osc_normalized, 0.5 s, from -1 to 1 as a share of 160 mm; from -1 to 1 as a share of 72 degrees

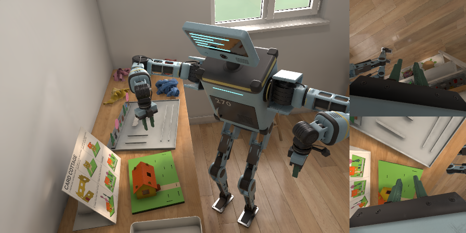R 446 -312 197, 3 5 -100, -96 28 -2, 31. L 331 417 152, 0 0 -100, 100 0 0, 30. Base. Camera 1228 554 1036, -62 -54 -57, -60 79 -10

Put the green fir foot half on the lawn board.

[0.161, -0.764, -0.168, 0.067, -0.036, -0.342, 0.45, 0.000, 0.000, 0.000, 0.000, 0.000, 0.000, 0.46, 0.000, 0.000, 0.000]
